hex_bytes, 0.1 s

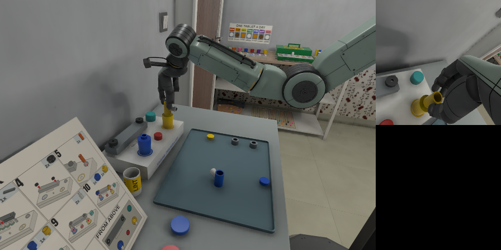R -62 331 763, 2 100 0, -28 1 96, 25, tips 19 33 149, 31 77 150, 7 77 149, -13 52 67. Base. Camera 1291, 2 49 87, 100 -4 0

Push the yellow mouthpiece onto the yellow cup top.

7FC7FD7B77F980B7FEB078008008008008008008008008008007F6824800800800
